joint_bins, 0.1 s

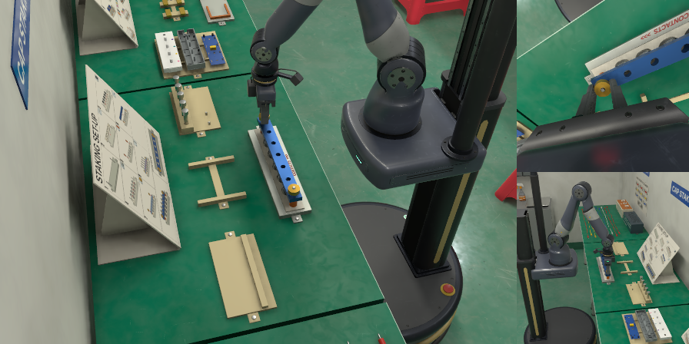R joints 23 33 114 -1 32 167, 368 -132 880, 1 -1 -100, 17 99 -1, 27. Torso joints 526. Base. Camera 698 1082 1925, -18 -68 -71, -97 25 0

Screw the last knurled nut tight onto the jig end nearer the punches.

128 128 128 128 128 128 98 128 128 128 128
